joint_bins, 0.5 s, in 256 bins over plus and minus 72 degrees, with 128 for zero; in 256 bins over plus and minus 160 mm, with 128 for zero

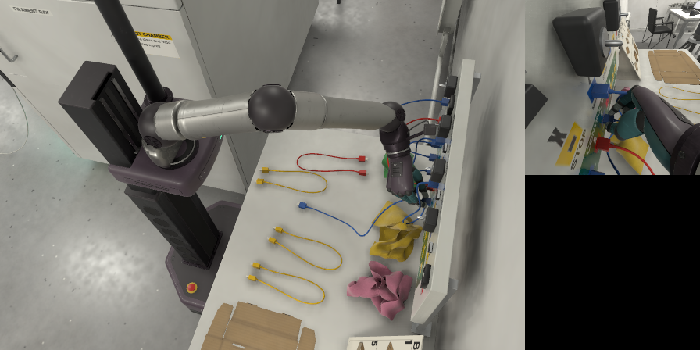R joints 1 65 34 69 90 -72 -4, 733 50 213, 63 -5 -78, -15 -99 -5, 4, tips 11 34 124, 15 61 127, 7 45 63, -10 43 57, -22 42 51. Torso joints 806. Base. Camera 635 -531 1276, -27 45 -85, 94 30 -14

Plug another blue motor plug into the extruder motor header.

128 128 128 128 128 128 128 58 127 105 133 125 155 133 128 126 135 128 126 134 129 126 134 128 128 128 128
